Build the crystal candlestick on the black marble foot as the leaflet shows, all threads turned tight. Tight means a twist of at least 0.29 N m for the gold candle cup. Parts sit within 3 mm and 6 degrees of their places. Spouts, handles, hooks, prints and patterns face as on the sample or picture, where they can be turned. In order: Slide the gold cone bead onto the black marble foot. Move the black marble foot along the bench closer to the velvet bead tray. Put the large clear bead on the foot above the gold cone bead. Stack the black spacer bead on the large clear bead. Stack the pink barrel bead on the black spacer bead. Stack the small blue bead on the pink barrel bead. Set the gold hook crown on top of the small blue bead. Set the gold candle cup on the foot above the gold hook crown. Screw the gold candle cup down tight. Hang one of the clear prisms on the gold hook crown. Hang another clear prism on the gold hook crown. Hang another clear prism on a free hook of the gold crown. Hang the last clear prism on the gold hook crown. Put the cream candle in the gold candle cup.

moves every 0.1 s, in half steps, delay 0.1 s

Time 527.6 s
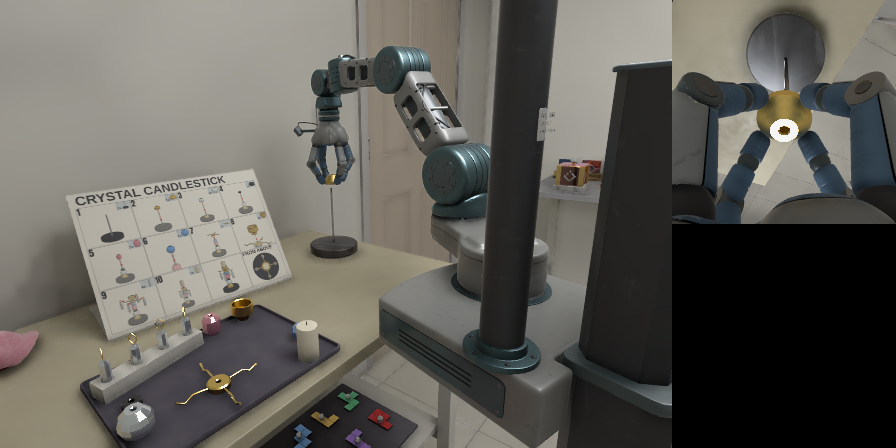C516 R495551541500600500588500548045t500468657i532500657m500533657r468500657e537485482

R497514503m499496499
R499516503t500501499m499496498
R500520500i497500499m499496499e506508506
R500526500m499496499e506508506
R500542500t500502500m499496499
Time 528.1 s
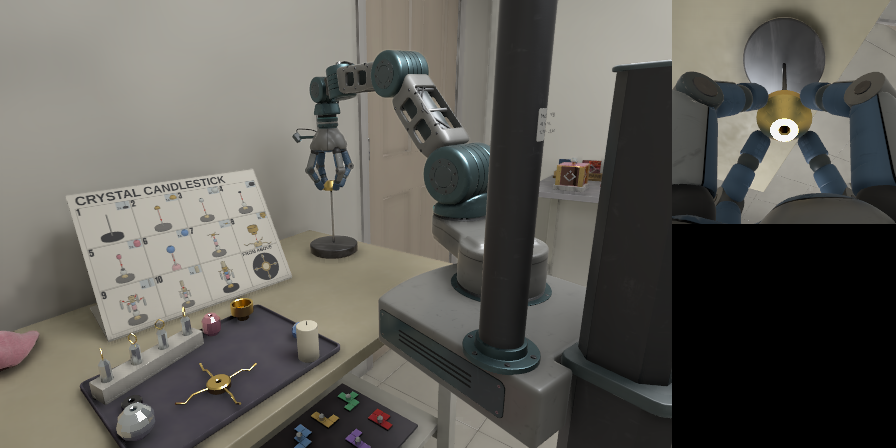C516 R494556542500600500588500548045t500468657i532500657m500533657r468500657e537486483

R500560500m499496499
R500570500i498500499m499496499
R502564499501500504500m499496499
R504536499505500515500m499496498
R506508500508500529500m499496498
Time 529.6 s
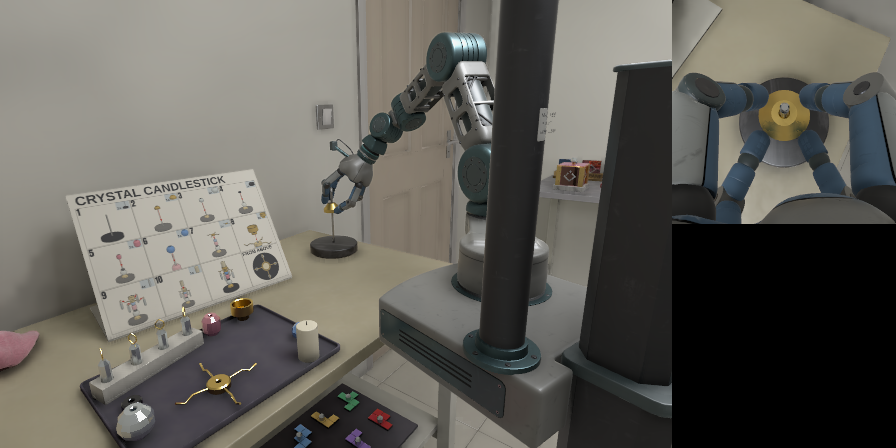C516 R497570541440578518573544552045t500468658i531500657m500532658r468500658e566480480

Rm500499499
hold
Rt500503500i498500500m500496499r504500499
R496496501t500512500i488500500m500488500r513500500
R491488503t500512500
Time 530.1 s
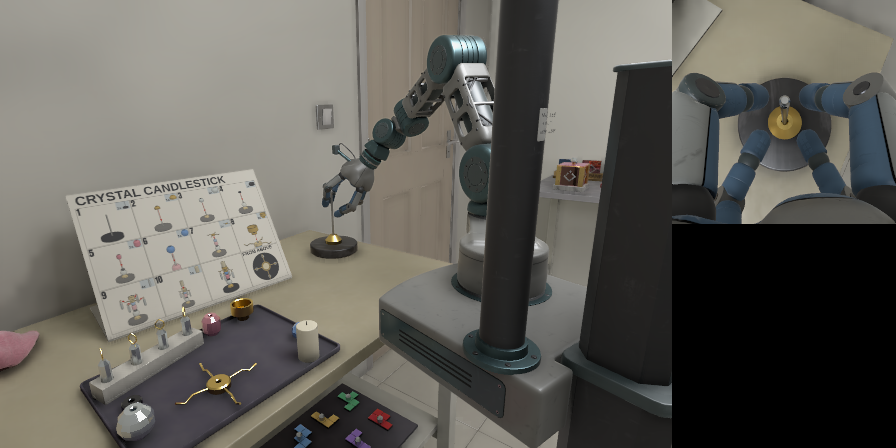C516 R497571541440578518573544552041t500470658i531500657m500530657r469500658e566480481

R489482504t500508500i491500500m500492500r509500500
R488484502t500507497i490500496m500489496r511500496
R492490501t500501499i498500499m500498499r502500499
Rt500508496i488500494m500488494r513500494
R501498502501500502500t500499501i501500501m500501501r499500501
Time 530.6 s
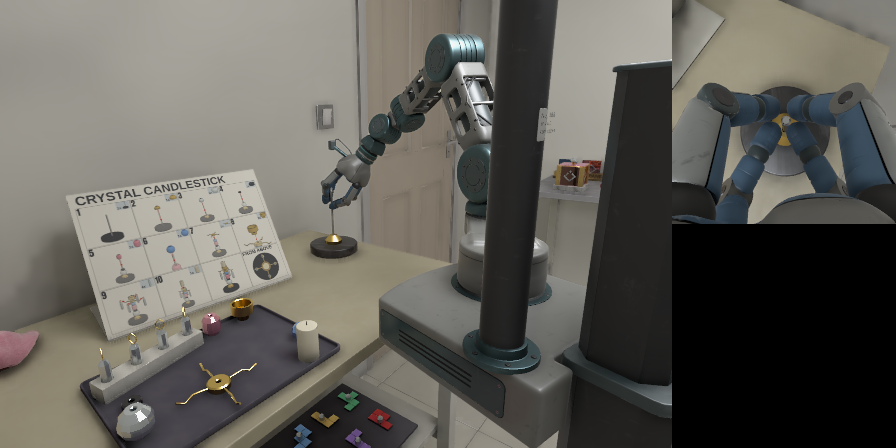C516 R494568542440578518573544552016t500482656i517500656m500517656r483500656e565480480

Rt500506497i491500496m500490495r510500495
Rt500509495i486500492m500484491r515500491
Rt500516490i476500484m500474483r525500483
Rt500512493i480500487m500477485r523500485
Rt500505497i488500492m500485491r515500491
Rr515500491
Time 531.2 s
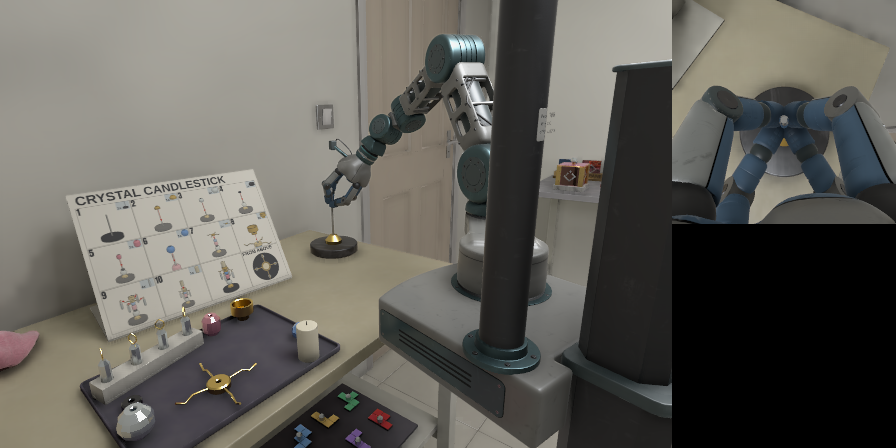C516 R495568542440578518573545552004t500489653i511500653m500512654r488500654e565480480

Ri487500492m500485491r516500491
Rt500506497i486500491m500484490r517500490
Rm500483490
Ri485500491r518500489
Rt500507496i485500490m500482489r519500488
Ri484500490
R500496500t500508495i483500489m500481488r520500487
hold
Ri482500488m500480487r521500486
Rt500509495
R499496498m500479486r522500486
R499492498i481500487m500478485r523500485
R500480500t500510494i480500486r523500484
R502462499m500477484
R504438492500506500500
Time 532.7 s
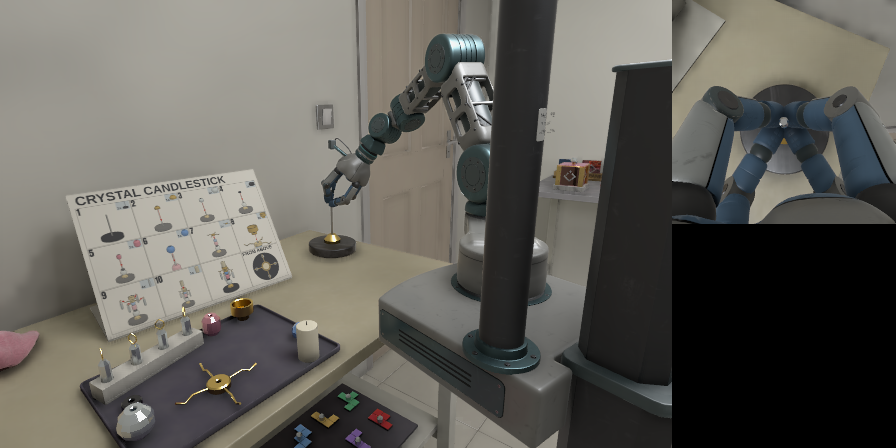C516 R494567542440578518573545552003t500490653i510500653m500512654r488500654e565480479

R506422481503510501500
R508428468509514509500
R511446456515514518500
R513466445518514523500
R514478434518514523500
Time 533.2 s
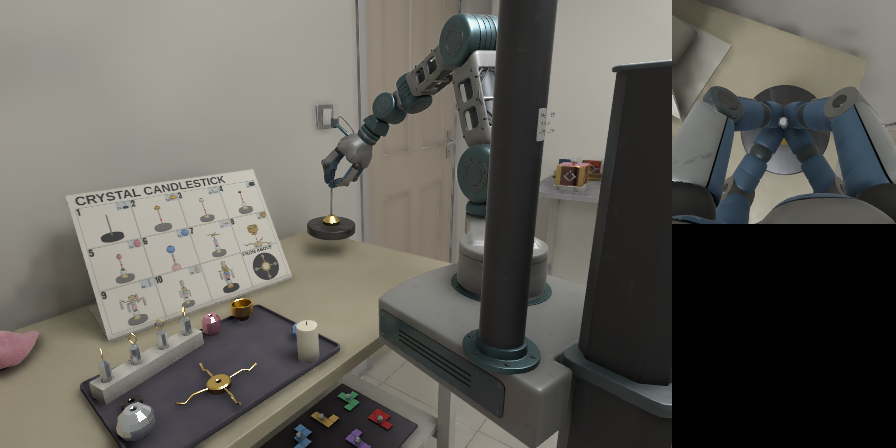C516 R496551536437573528574547548003t500490653i510500653m500512654r488500654e571473465

R517486418510514518500
R520488407503512509500e552492415
R520496401497512505500e563498424
R520502403494512500500e568504439
R516508417488510489500e558506464
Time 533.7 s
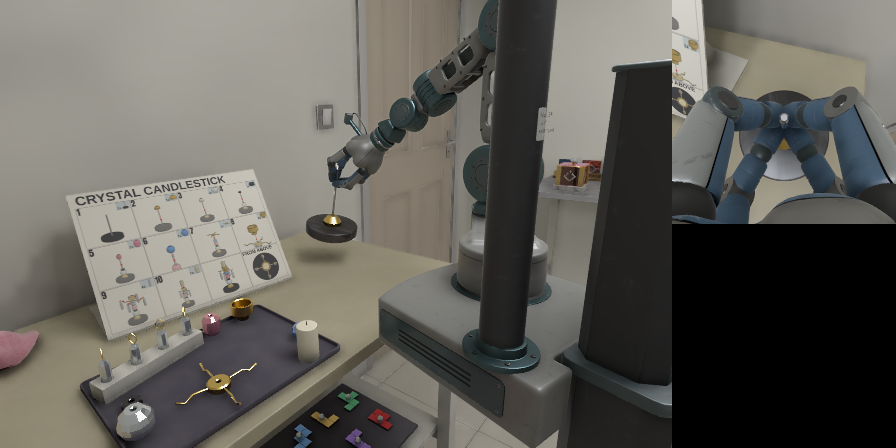C516 R500549512433562541574553541003t500490653i510500653m500512654r488500654e588470440

R513512430482508478500e539506489
R511522444480508477500e517502507
R508528455483508480500
R505534471490506489500
R501532485
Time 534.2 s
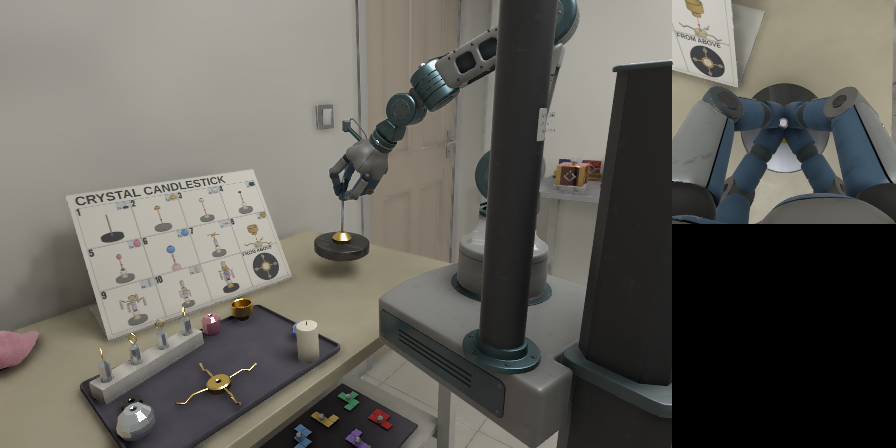C516 R503554497446576536584546528003t500490653i510500653m500512654r488500654e592470440

R502518493
hold
hold
R502510499
R502522499
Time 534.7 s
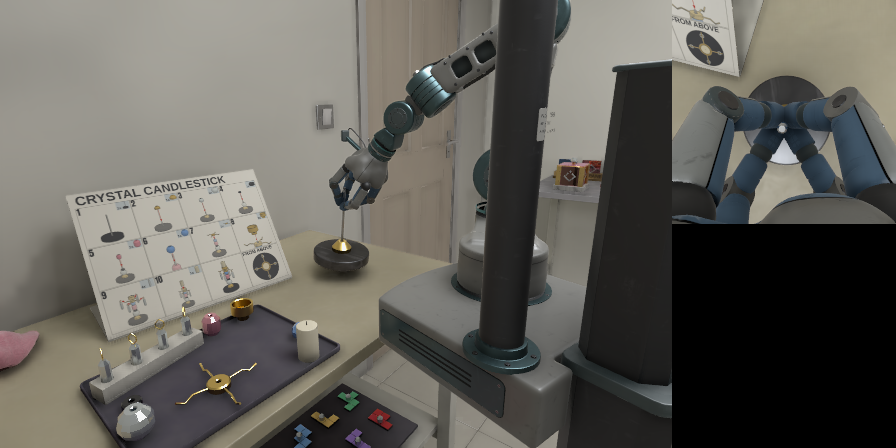C516 R504559495448578536585545527003t500490653i510500653m500512654r488500654e590470441

R500524500t500509495i480501486m499477484r524501484
R500516500
R501514497i480501486m499477484r524501484
R501514497i481501487m499477485r524501484
R500512500i481501487m499477485r523501484
